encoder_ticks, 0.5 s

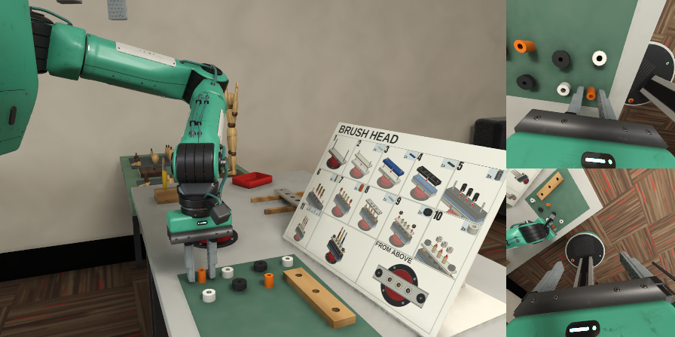R joints 98 38 -59 123 -63 115 -87, 396 -153 453, 0 0 -100, 0 -100 0, 110. L joints 75 30 -107 112 67 -73 19, 451 84 17, 0 0 -100, -93 -37 0, 28. Torso joints 685. Base. Camera 574 -592 381, -4 97 -24, 100 4 -1
3163,2484,1372,3453,1328,3356,1057,110,2897,2392,830,3321,2814,1220,2266,28,685,0,0,2048

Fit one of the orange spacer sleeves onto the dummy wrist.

3163,2484,1372,3453,1328,3356,1056,110,2897,2392,831,3321,2815,1220,2266,0,685,0,0,2048
